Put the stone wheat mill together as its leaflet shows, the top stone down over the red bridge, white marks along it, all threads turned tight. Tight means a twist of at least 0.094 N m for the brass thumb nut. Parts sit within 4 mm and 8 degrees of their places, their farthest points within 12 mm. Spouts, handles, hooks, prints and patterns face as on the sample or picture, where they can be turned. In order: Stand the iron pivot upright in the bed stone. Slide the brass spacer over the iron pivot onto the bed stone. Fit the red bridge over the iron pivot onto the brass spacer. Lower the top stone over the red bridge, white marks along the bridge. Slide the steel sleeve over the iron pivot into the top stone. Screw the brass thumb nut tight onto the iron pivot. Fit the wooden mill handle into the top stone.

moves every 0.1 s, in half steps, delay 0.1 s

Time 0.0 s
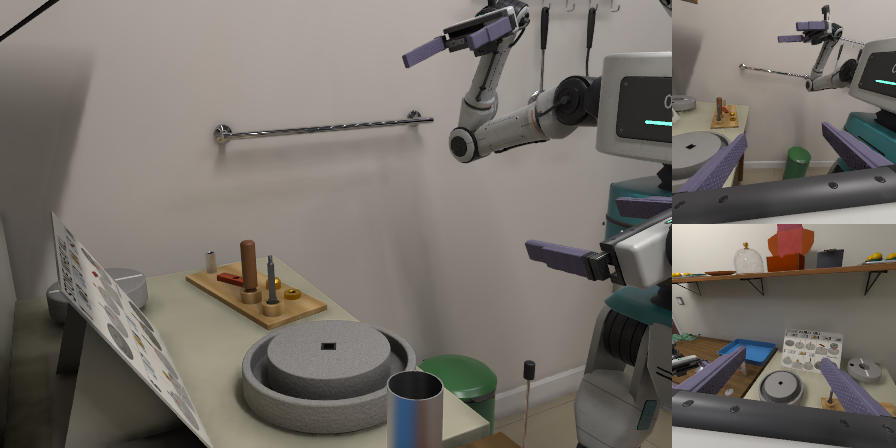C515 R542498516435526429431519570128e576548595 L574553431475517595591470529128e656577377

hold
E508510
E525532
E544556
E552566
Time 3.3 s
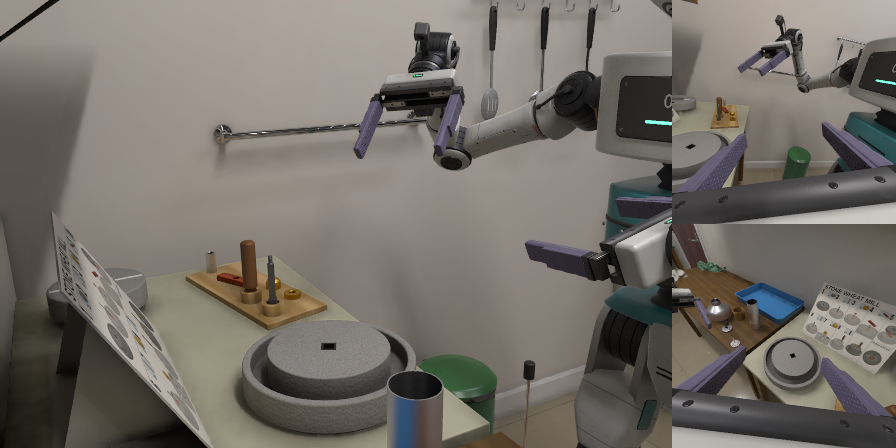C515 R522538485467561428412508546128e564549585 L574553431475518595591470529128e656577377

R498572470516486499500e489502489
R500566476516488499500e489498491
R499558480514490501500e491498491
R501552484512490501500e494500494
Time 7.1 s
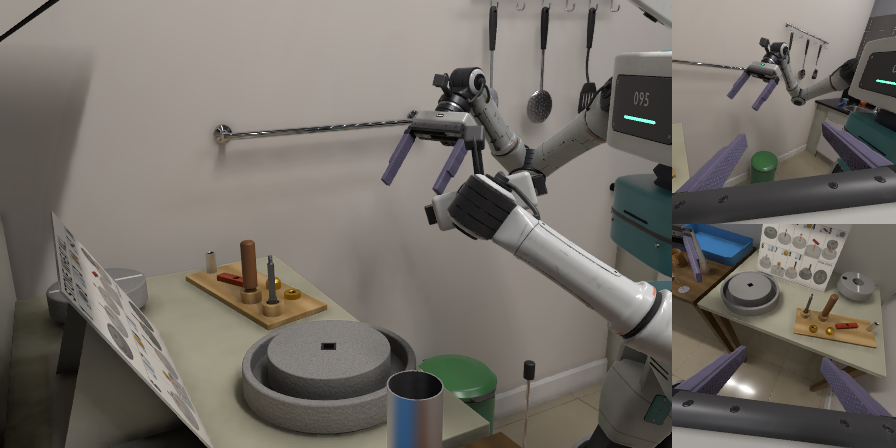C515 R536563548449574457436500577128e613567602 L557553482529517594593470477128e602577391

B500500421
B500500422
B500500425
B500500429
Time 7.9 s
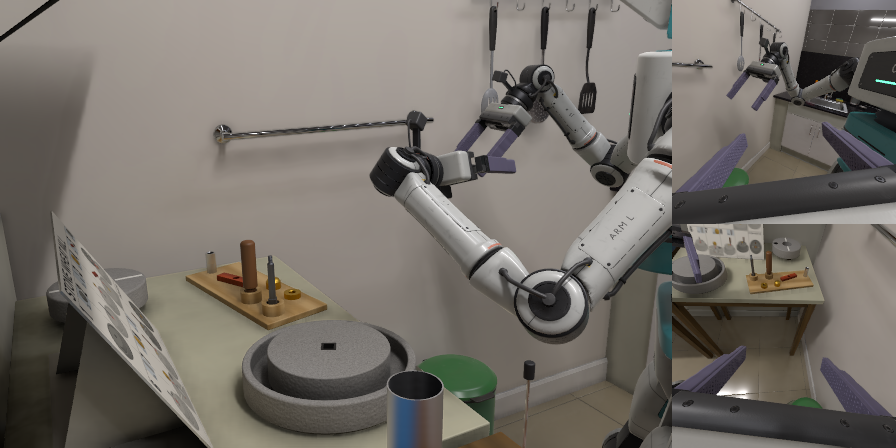C515 R573563593435574483474500597128e667567609 L564553524566517573574470440128e566577424

B500500462
L498500499 B500500471
R498500499 B500500479
B500500488
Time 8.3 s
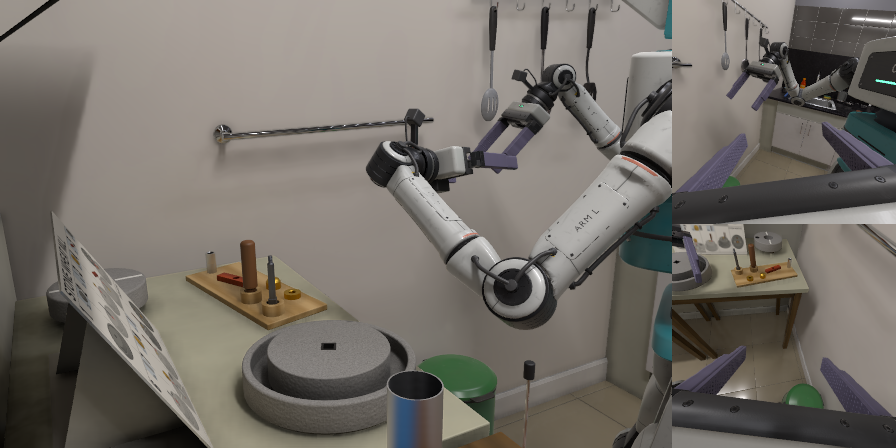C515 R586563601434574490485500599128e683567607 L569553534574517565567470432128e558577437

R498502499 L498500499 B502500496
B512500500
R498500499 L498500499 B526500501
B540500500
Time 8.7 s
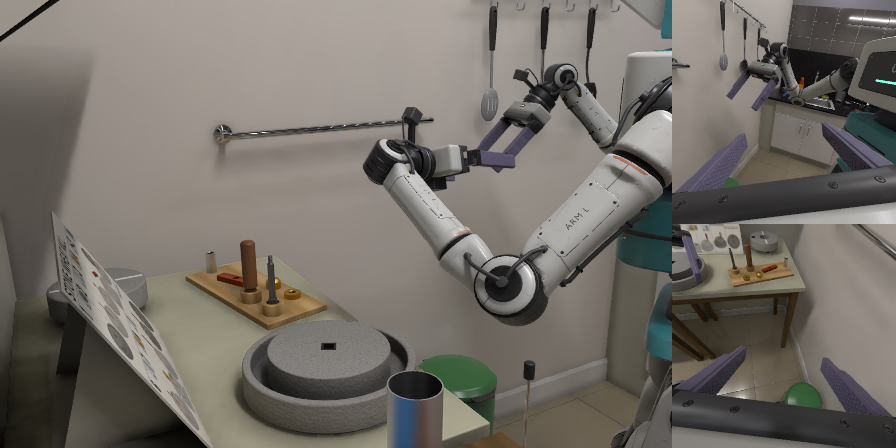C515 R584562603433574491486500599128e682567608 L567552536574518565567470432128e556577438

B551500500
B557500500
B558500500
B554500500
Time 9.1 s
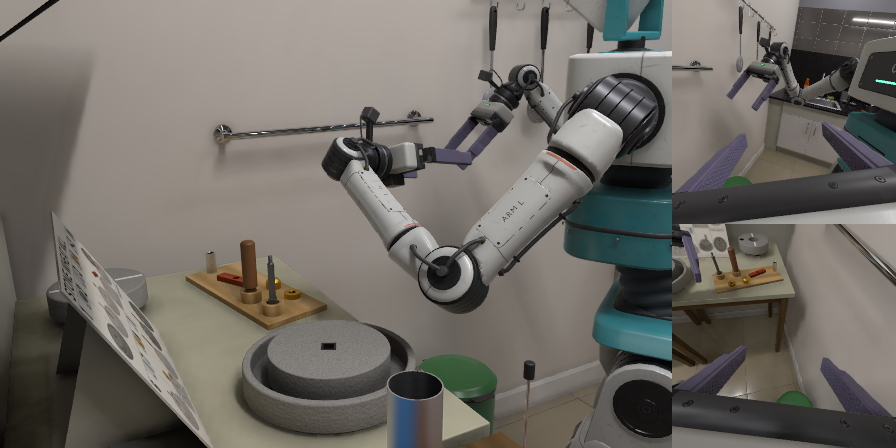C515 R562563618434574491486500599128e660567623 L545553551574517565567470432128e534577453

B547500500
B535500500
B520500500
B506500502
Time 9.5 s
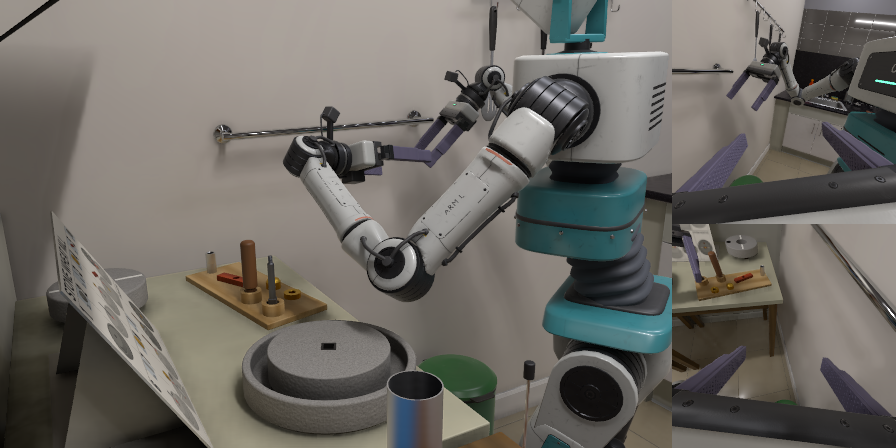C515 R548563627434574490486500599128e646566632 L531553560574517565567470432128e521577462

B499500507
B499500516
B502500527
R496502500 B504500536
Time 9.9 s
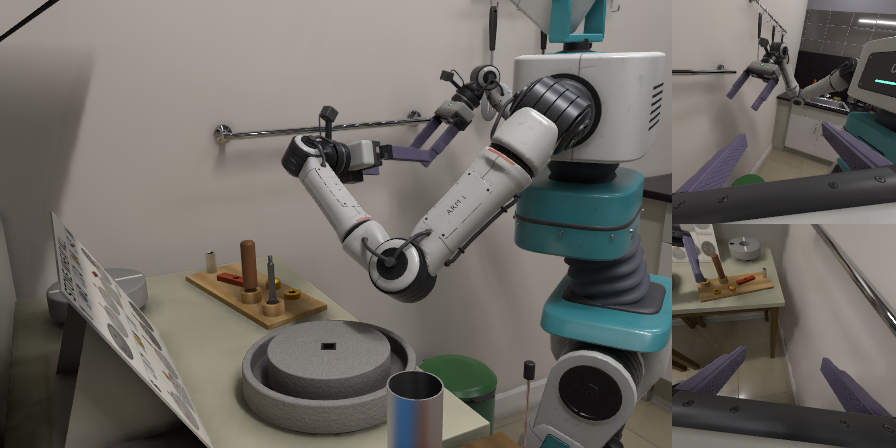C515 R544563623434574488482500598128e641567633 L530553556571517568570470435128e523577458

L498500499 B505500544
B505500552
B506500560
B506501566
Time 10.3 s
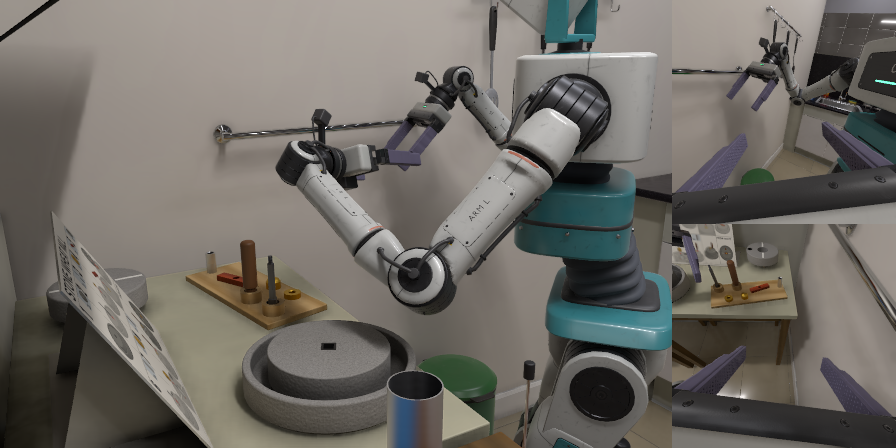C515 R528563613436574479469500595128e626567635 L523553545561517577578470445128e528577449

R499500499 L499500499 B506501571
L500500497 B506500575
L502500499500498500500 B507500578
B507501580
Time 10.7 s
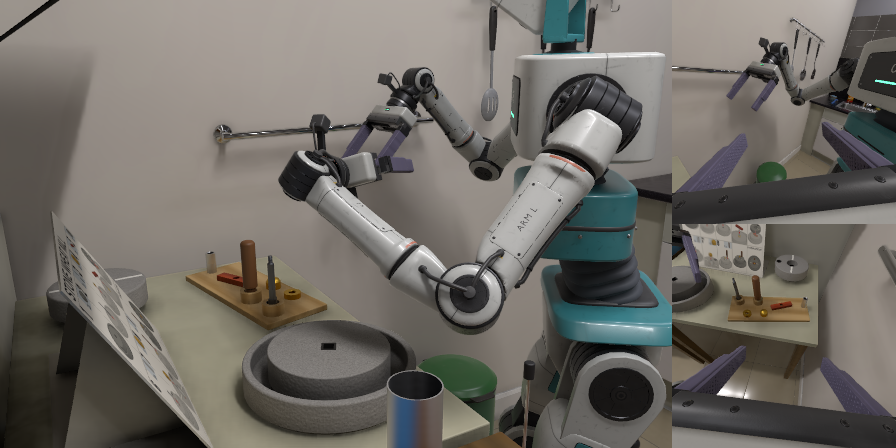C515 R503563589444574464446500584128e589566634 L515553521540517590589470467128e546577428

B507501580
B507500580
B507500578
B507500575
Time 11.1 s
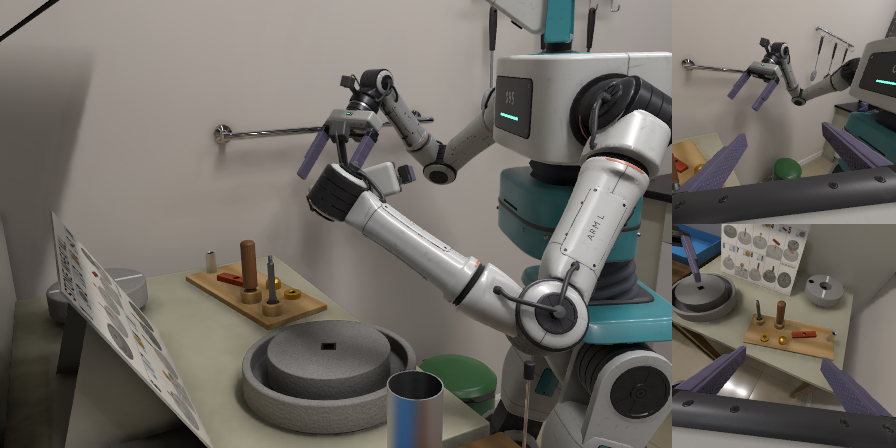C515 R485563560454574451427500569128e557566625 L513553497516517597595470490128e566577414

B506501571
L500500500 B505501566
B505500559
B505500552
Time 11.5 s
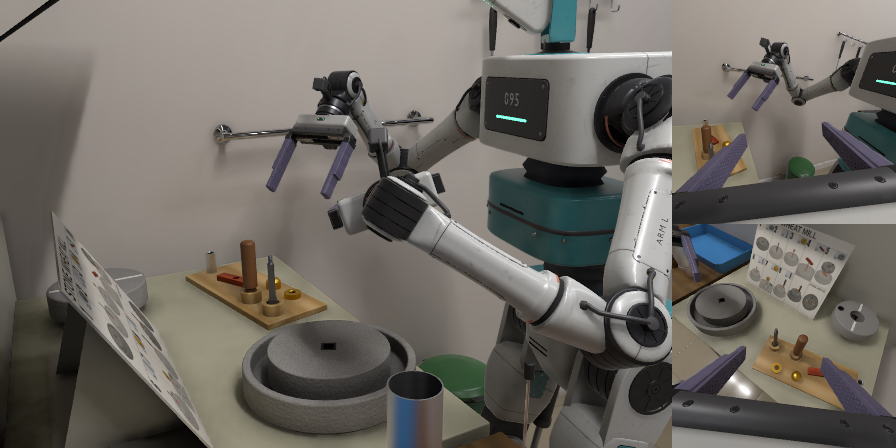C515 R476563533465574443415500553128e534566611 L516553477496517598595470509128e585577406

B504500544
R500500502 L500500500500502500500 B503500535
L500500502 B502500526
B501500517
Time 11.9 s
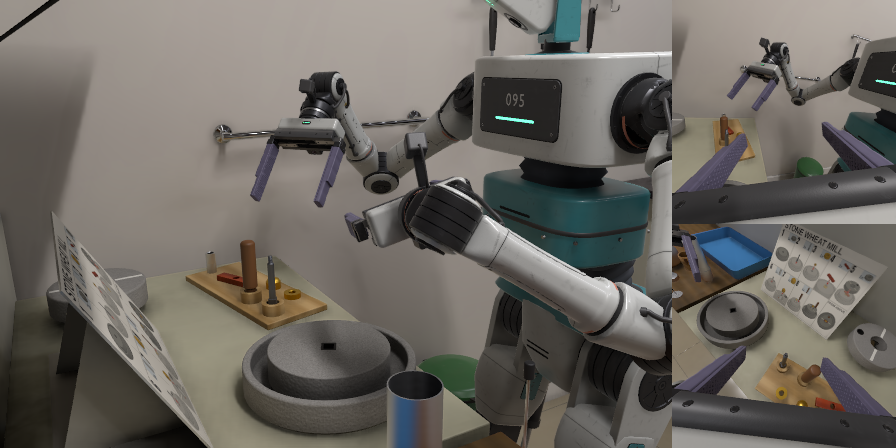C515 R473563518471574440410500543128e522566602 L520553467486517598594470519128e595577404

R500500502 L498500502
hold
R500500502
hold
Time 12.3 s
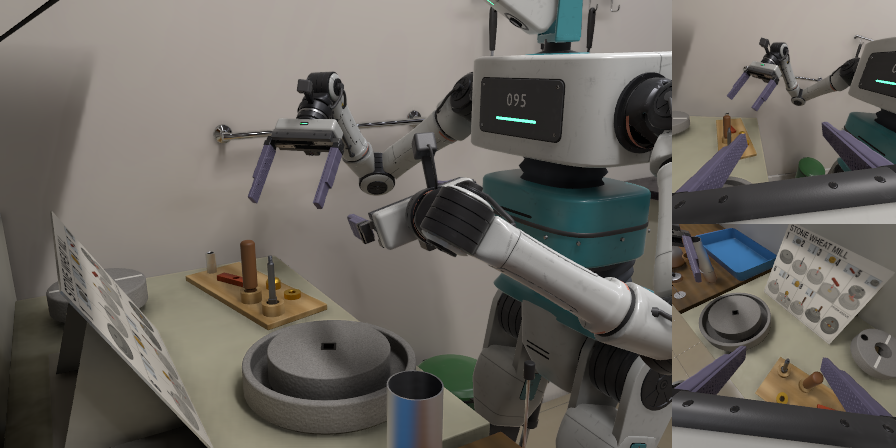C515 R473563517472574439409500542128e521567601 L520553466485517597593470520128e596577404

hold
R498484500500502500500 L514500492
R494474498500504500460 L531500483
R488498494500506500460 L553500472
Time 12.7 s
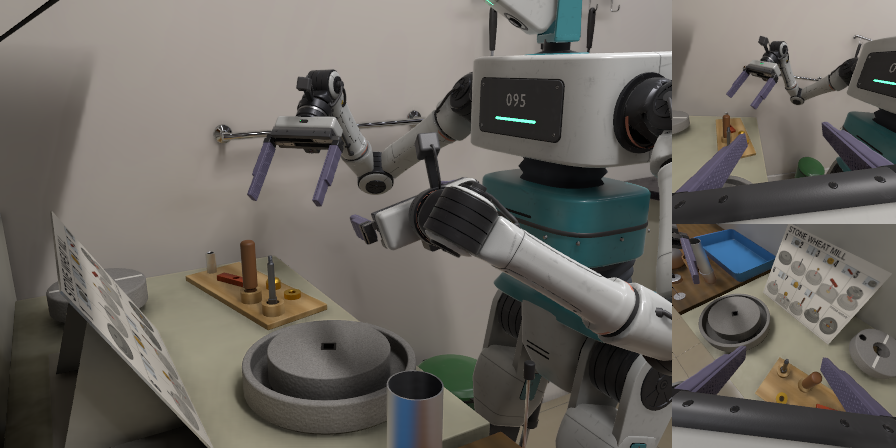C515 R472560516471574440410500543128e519565600 L523553464485518597593470520128e599577403

R484536492500508500460 L569500462
R488568494500512500500 L581500458
R494582498500512500500 L589500453
R498584500500510500500e550540508 L591500453
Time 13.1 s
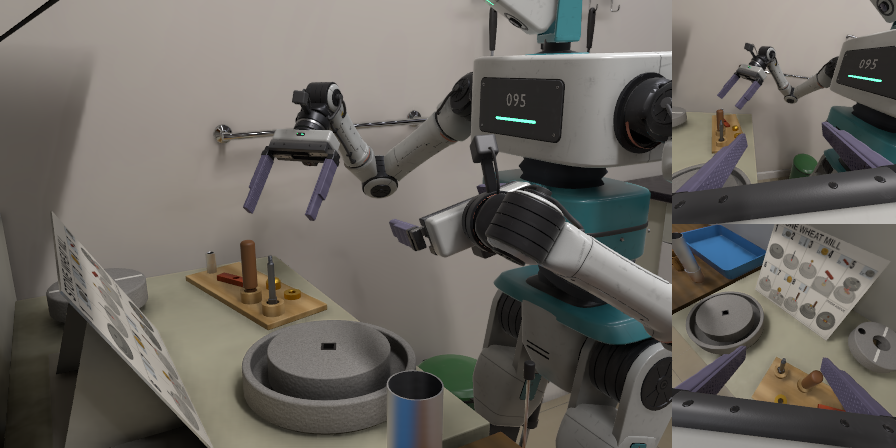C515 R470570515467574442413500549128e522568601 L537553457484518597593470520128e611577399

R498576502500510500500 L589500453
R498560500500508500460 L589500451e580490500
R498542500502506502460 L591500451e576490508
R498522502502502502460 L587500455e572486508
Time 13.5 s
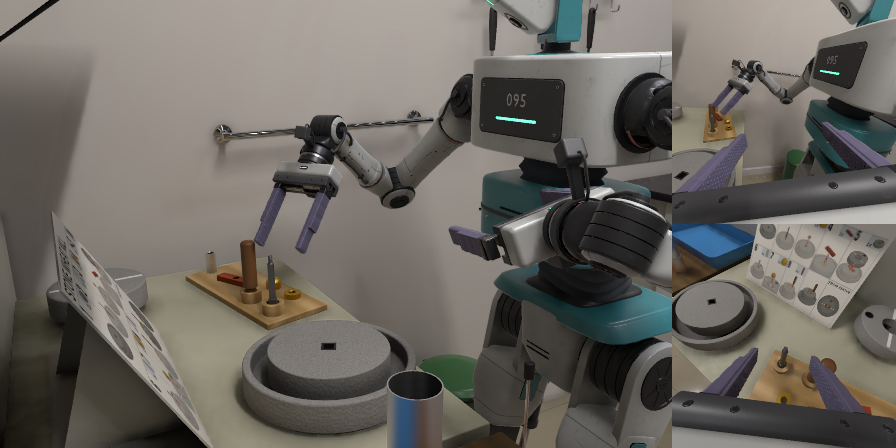C515 R469585515464574444416501554086e532576603 L557553446484518597593470521128e630575397

R500506500500500500467 L577500460e574470498
L559500468e558470496
R500498500 L539500479e540474497
L520500489e520484495
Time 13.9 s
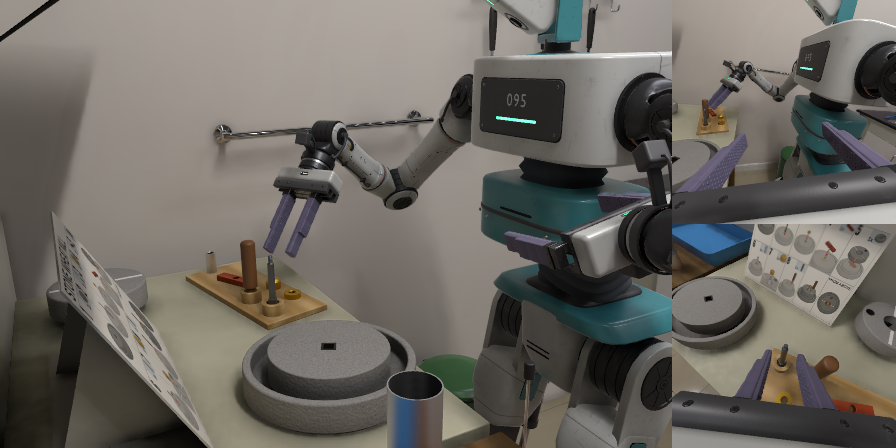C515 R469587515463574444416500555042e534576603 L572553438484518597593470520128e648569398

hold
hold
hold
R494514490
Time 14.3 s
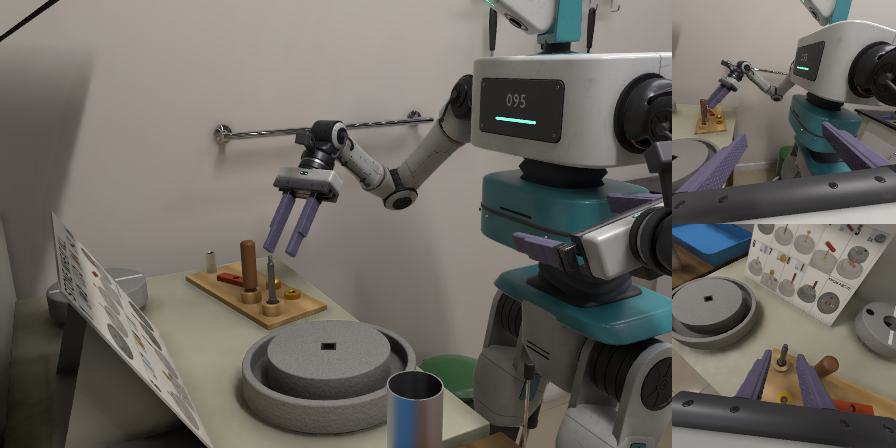C515 R469587515463574444416500555042e534576603 L573553437485517597593470520128e648568398

R485530478
R481538471
R481538471
R483536473
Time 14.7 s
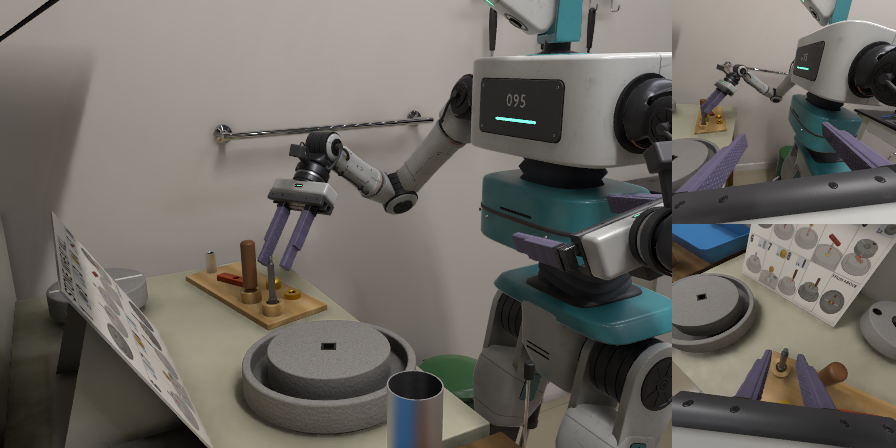C515 R466593511464574444416500555042e533578600 L573553437485517597593470520128e648568398

R485530478
R492518486
hold
R500500500
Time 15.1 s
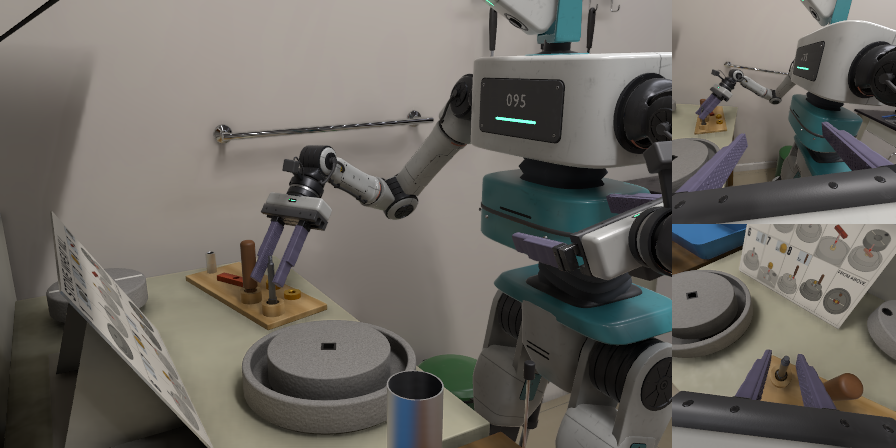C515 R464598507463574444416500555042e533580596 L573553437485517597593470520128e648568398

R500500500500500500460
R500500500500500500460
R500500500500500500460
R500500500500500500460
hold
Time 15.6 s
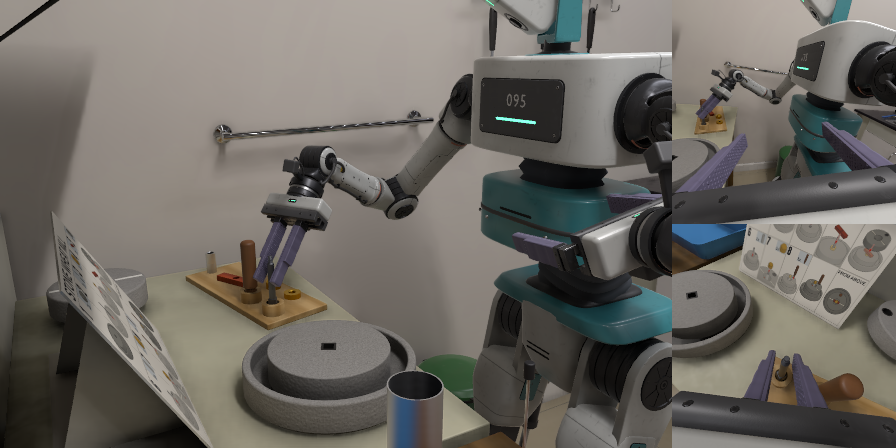C515 R463598507463574444416500555013e533580596 L573553437485517597593470520128e648568398

R500500500
hold
hold
R500480500
R500458500
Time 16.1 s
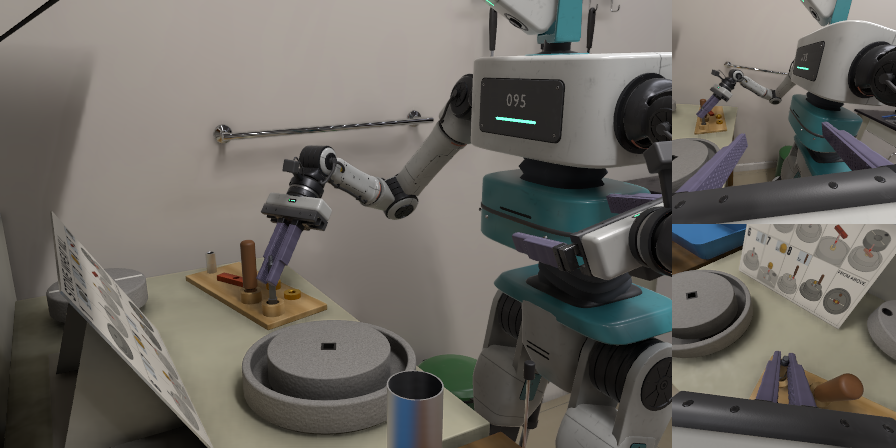C515 R464598507464575444416500555012e533580596 L573553437485517597593470520128e648568398

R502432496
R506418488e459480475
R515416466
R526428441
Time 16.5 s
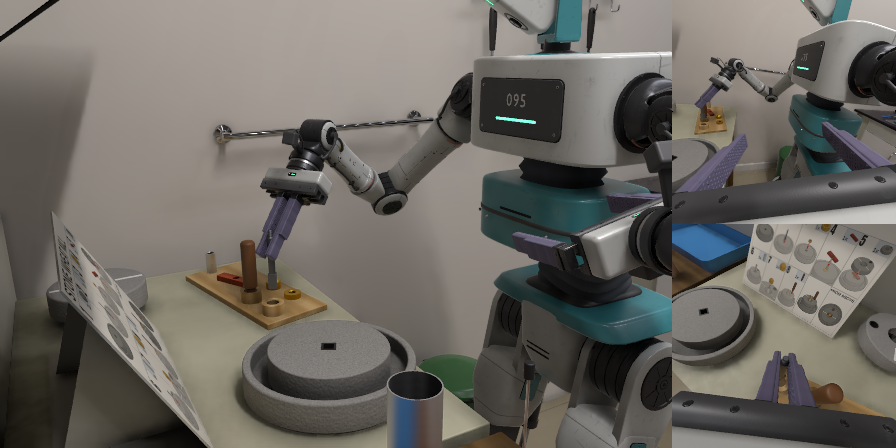C515 R465581503464575444416500555012e523576590 L573553437485517597593470520128e648568398

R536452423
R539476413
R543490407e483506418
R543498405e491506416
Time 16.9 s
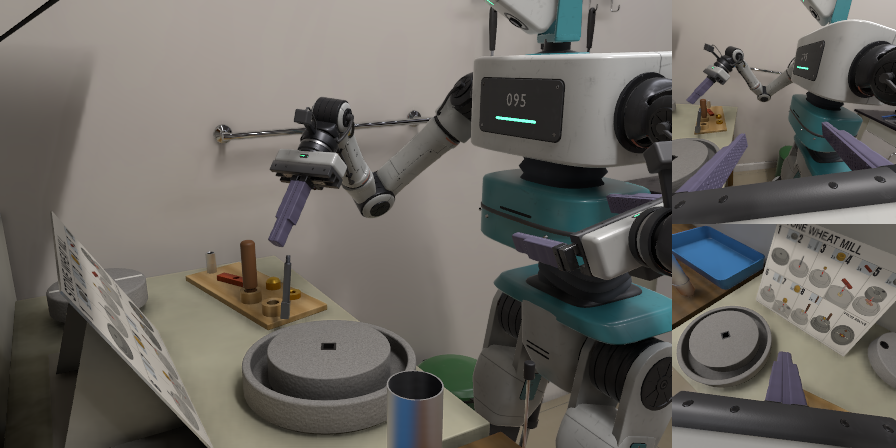C515 R472574487463575444416500555000e517574579 L573553437485517597593470520128e648568398

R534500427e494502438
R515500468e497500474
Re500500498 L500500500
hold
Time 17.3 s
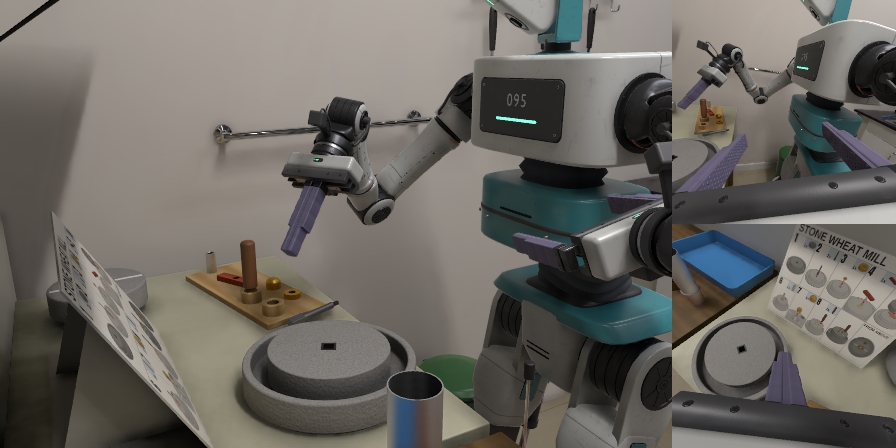C515 R478574475463575444416500555000e515575566 L573553437485517597593470520128e648568398

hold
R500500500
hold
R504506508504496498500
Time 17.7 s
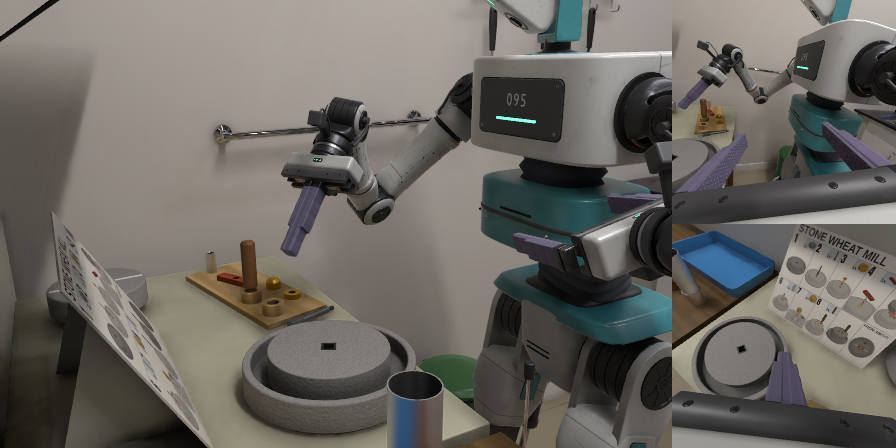C515 R478574475463574444416500555000e516575566 L573553437485517597593470520128e648568398

R511518520510490494500
R517532533516484492500
R521540545520478489500
R524544551522474489526e491484540
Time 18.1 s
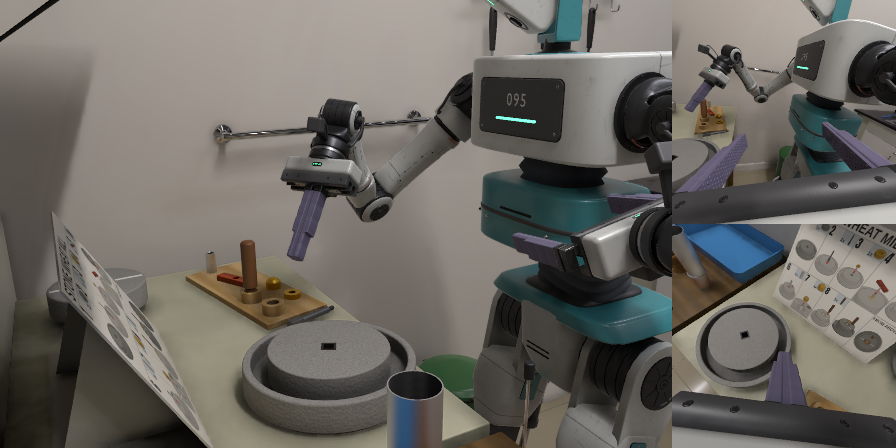C515 R480579481472581448412499547000e515574569 L573553437485517597593470520128e648568398

R526546553524474489500e487478542
R524546553526474489500e483470545
R524544553526474491500e485466540
R522544553526474493500e485464538
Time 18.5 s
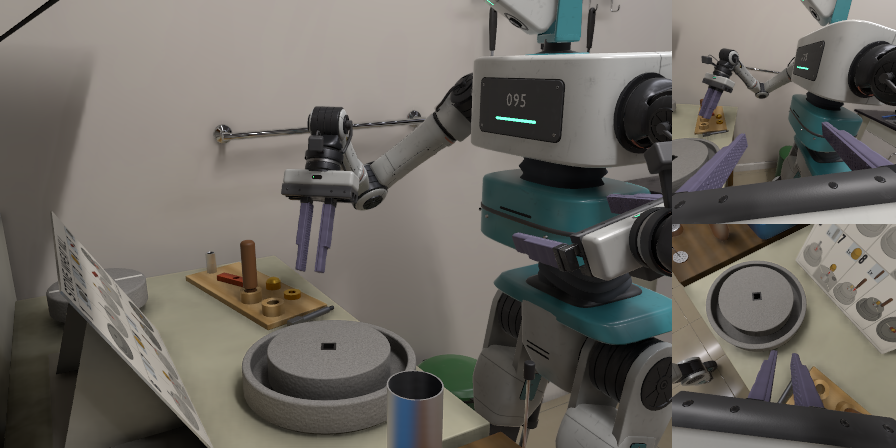C515 R486590494489592461404500526026e512568581 L573553437485517597593470520128e648568398

R524544553526474493500e487468534
R522542555526474495500e485466530
R522542555526474497500e489468526
R520542555526474499500e489468524
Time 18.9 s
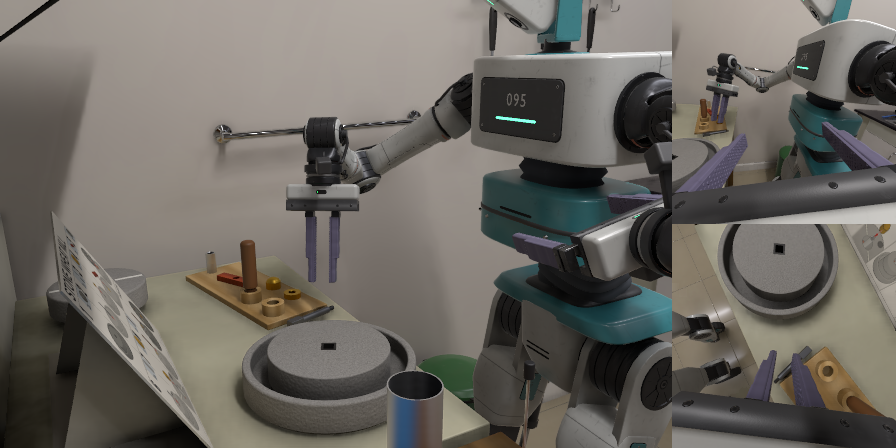C515 R490598504497597476400500509026e510562586 L573553437485517597593470520128e648568398

R520540557526474499500e493476518
R518536553526476499500e494482512
R515528548522480501500e494480512
R511518534514464502500e494478514
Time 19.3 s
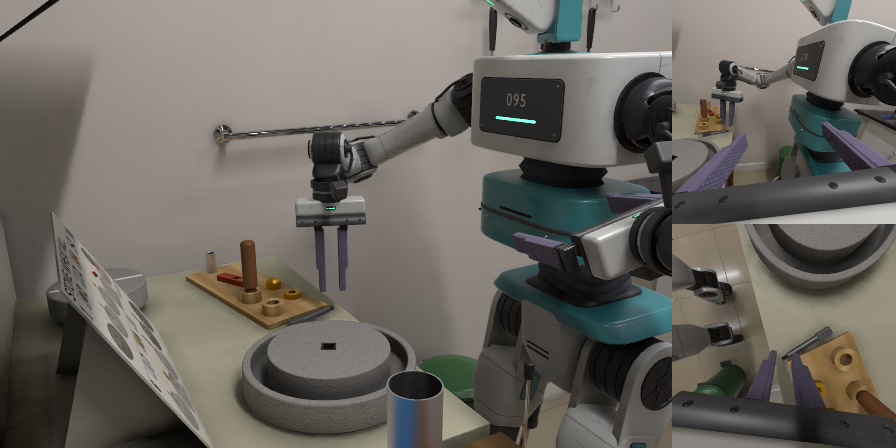C515 R495607517500600497401500488026e508556592 L573553437485517597593470520128e648568398

R506510516506434502500
R502502502502414500500
R500500500502406500500
R498498500500404500500
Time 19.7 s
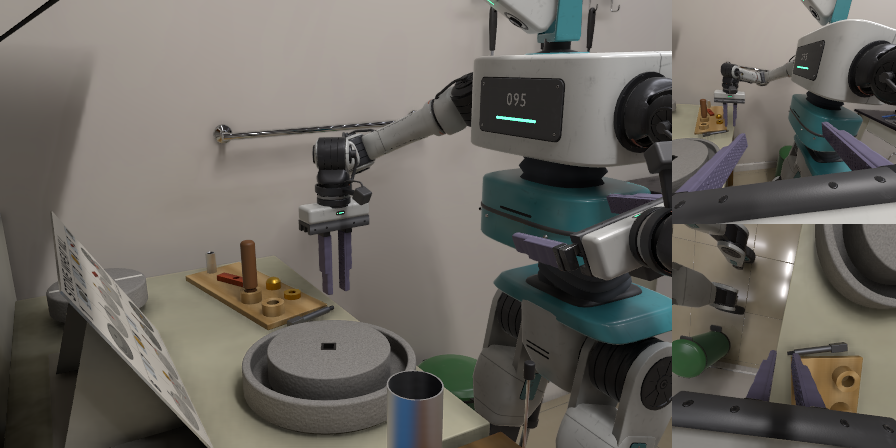C515 R496608519500600500418500443026e507553593 L573553437485517597593470520128e648568398

R500500500500406500500
R500500500500406500500
R500500500500404500500
R500498498500404500500
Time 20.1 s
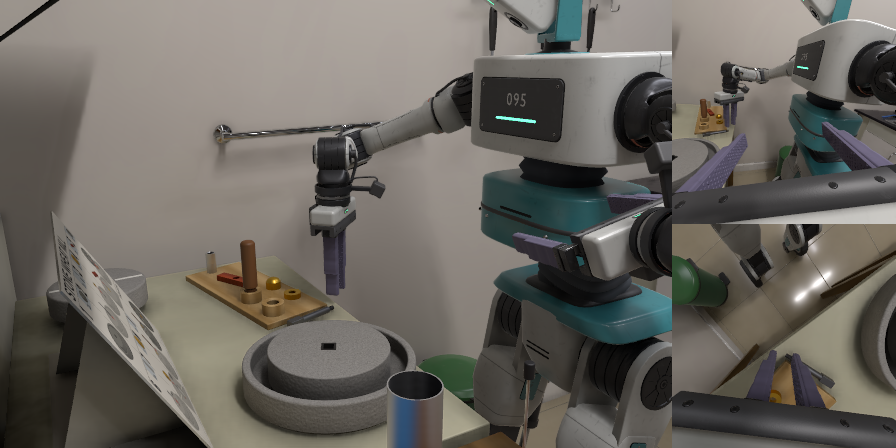C515 R496608519500600500476500403026e506550593 L573553437485517597593470520128e648568398

R502500500500406500500
R500500500500406500500
R500500500500404500500
R498500500500426500500
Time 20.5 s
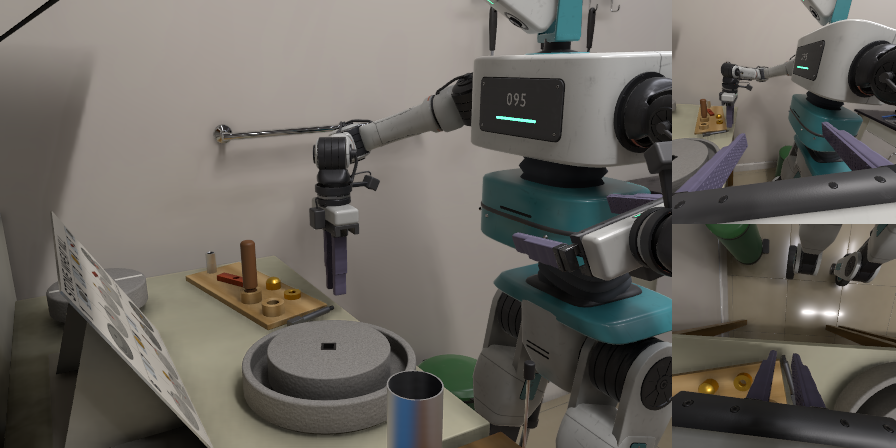C515 R496608519500600500546500411026e505547594 L573553437485517597593470520128e648568398

R500500500500464500500
R500500500
hold
hold
R498516502500504500500
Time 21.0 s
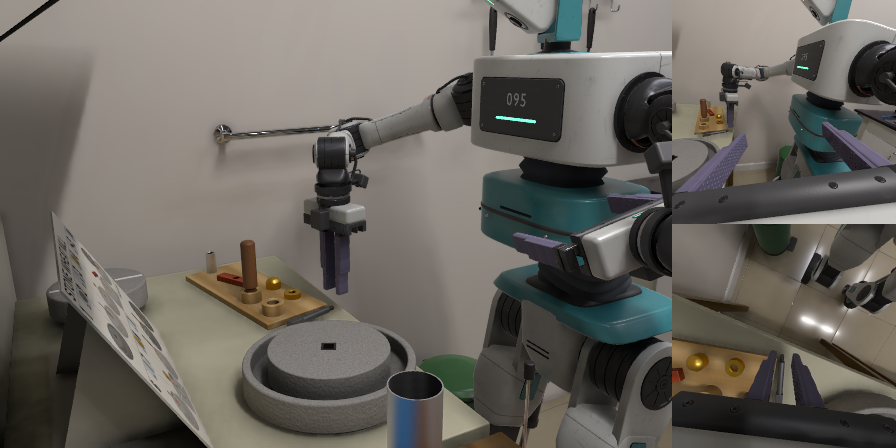C515 R496608519500600500566500425026e504545594 L573553437485517597593470520128e648568398

R496530506500506500500
R496534506500506500500
R496532504
R500528500
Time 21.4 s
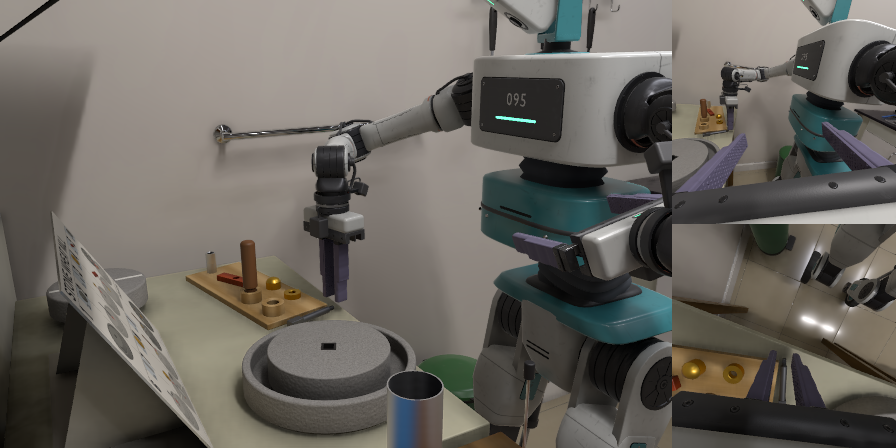C515 R495613520500600500564500423026e505547595 L573553437485517597593470520128e648568398

R504524496
R508514490
R512504484
R515500482
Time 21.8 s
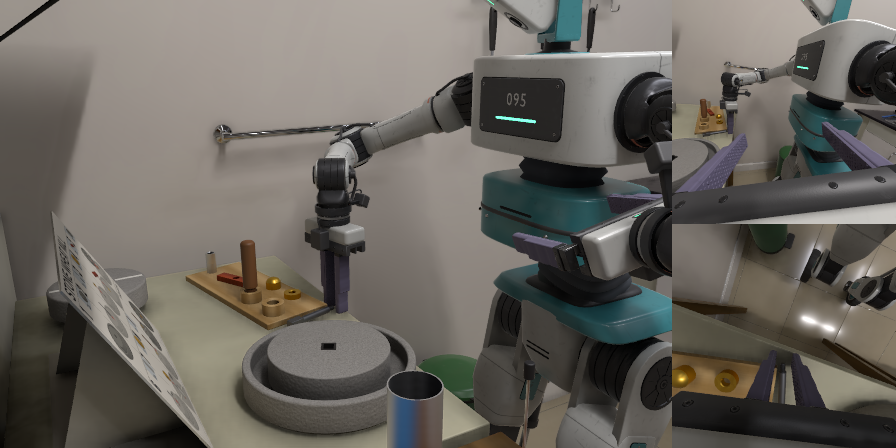C515 R496618519500600500564500423026e506549594 L573553437485517597593470520128e648568398

R515500482
R515500482
R515500482
R510500488
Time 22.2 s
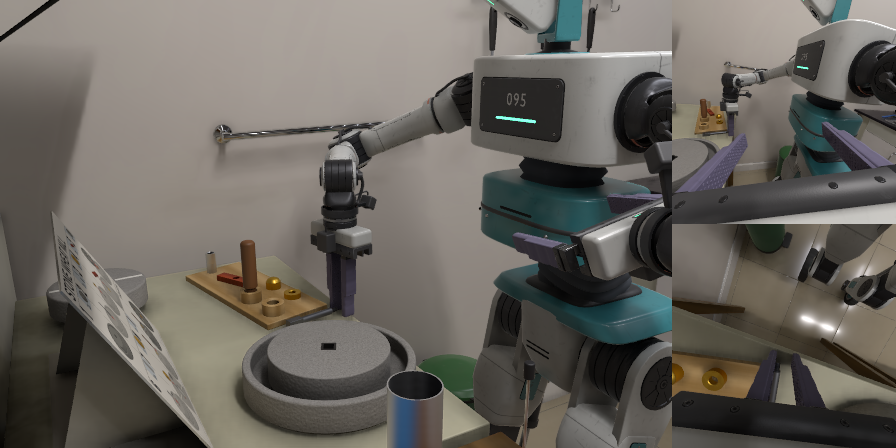C515 R499618515500600500564500423026e505551590 L573553437485517597593470520128e648568398

hold
hold
hold
hold
R496500500494504508495
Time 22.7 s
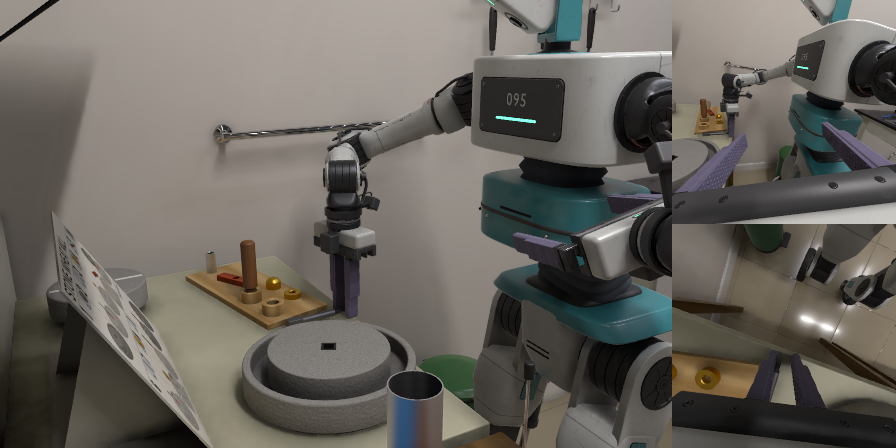C515 R500618514500600500564500423026e505551589 L573553437485517597593470520128e648568398

R492498500486506516500
R488498498483508525500
R484498496481510529500
R482498495479510529500
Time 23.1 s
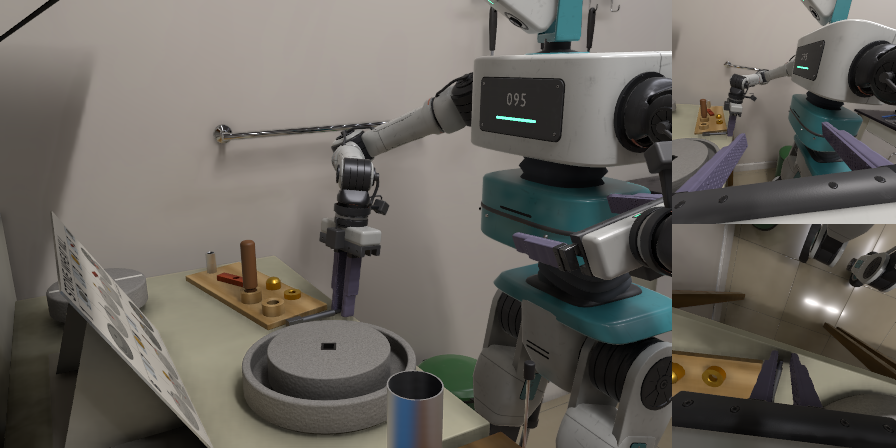C515 R498618513483598488559501419021e508551597 L573553437485517597593470520128e648568398

R476498493477508529500
R474498487479504531500
R471500483479502531500
R469500481479504531500
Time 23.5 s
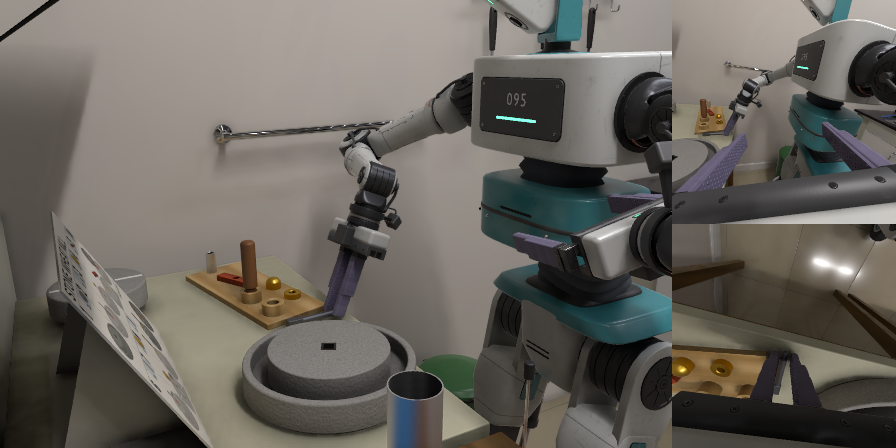C515 R493617511461588474556500417021e513553603 L573553437485517597593470520128e648568398

R469500481481504529500
R478500487487502520500e494486502
Re482472499
R492502498498500502500
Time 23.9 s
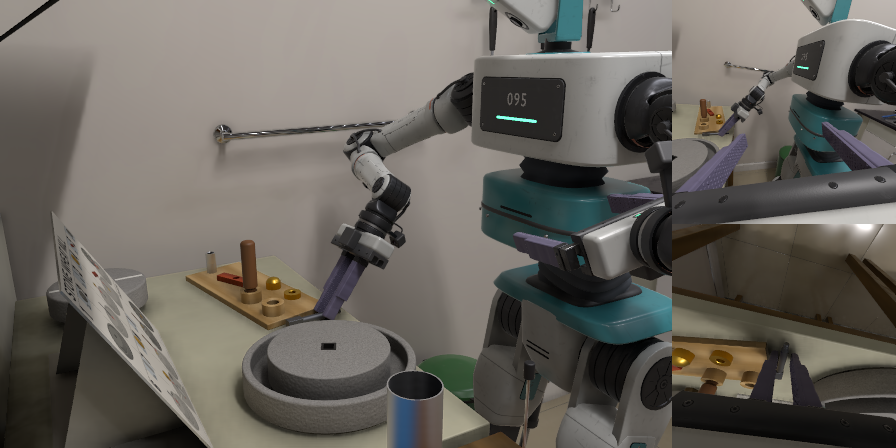C515 R489616509448579467554500416021e514553605 L573553437485517597593470520128e648568398

hold
hold
hold
hold
R498504500500500500479e494492496
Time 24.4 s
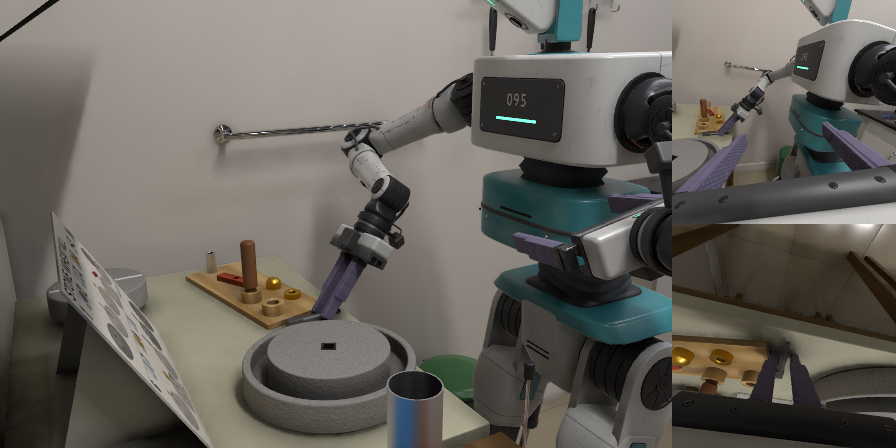C515 R488616509448579466554500416021e513551605 L573553437485517597593470520128e648568398

Re492488496
hold
hold
hold
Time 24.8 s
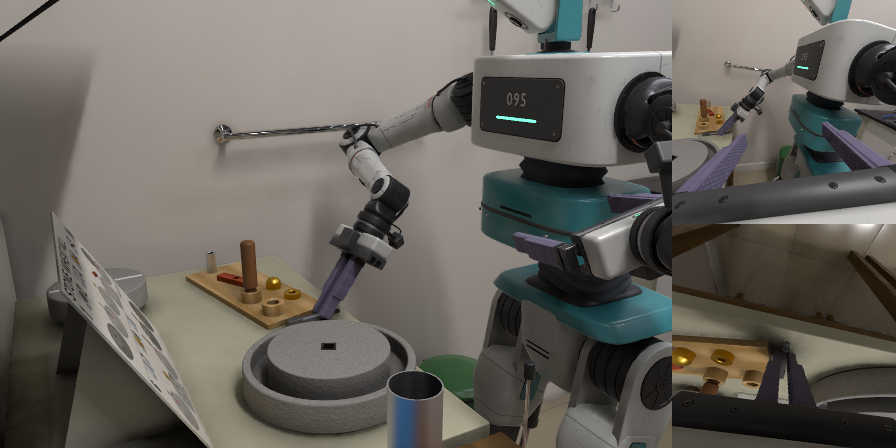C515 R488616509448578467554500416012e512549604 L573553437485517597593470520128e648568398

hold
R502484496
R500462492
R496440486
R493428480
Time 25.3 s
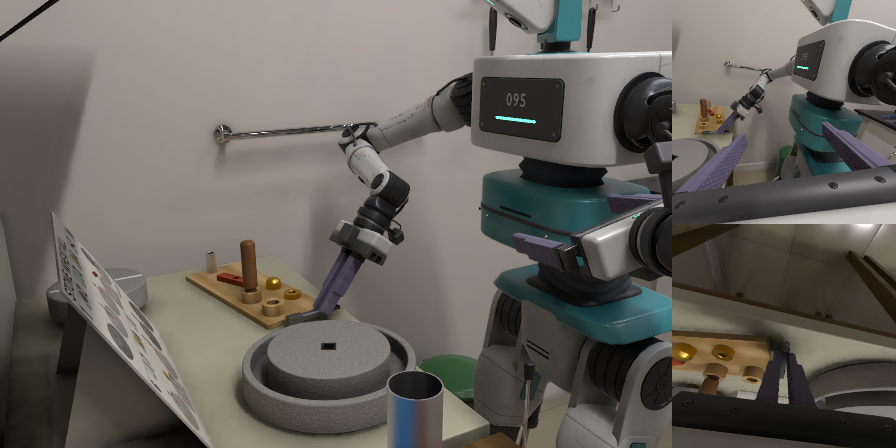C515 R488613508448579466554499416012e511548604 L573553437485517597593470520128e648568398

R491418464
R485410452
R484410446
R486414448
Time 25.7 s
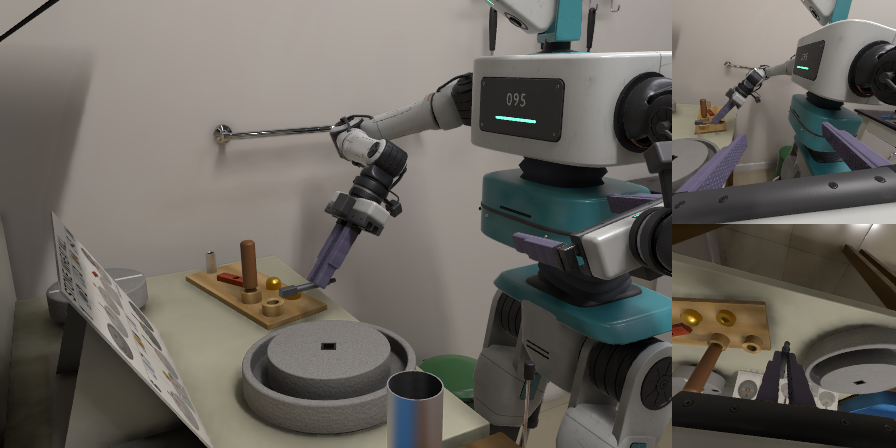C515 R486596501448579466554500416012e505543597 L573553437485517597593470520128e648568398

R489432458
R491452470496506498500
R496476484476536487500
R498492496453568471500
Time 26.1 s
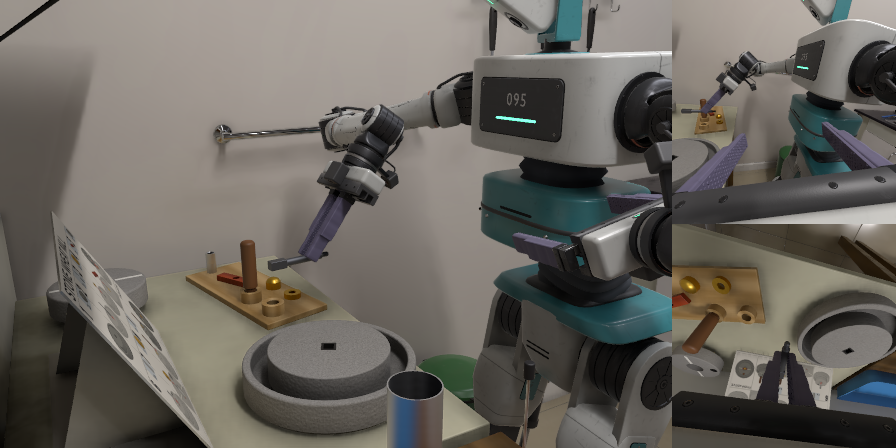C515 R483580491448579467549496413012e499539585 L573553437485517597593470520128e648568398

R500500502443584466500
R500500500443586464500
R500500498443586464500
R500500500443586464500
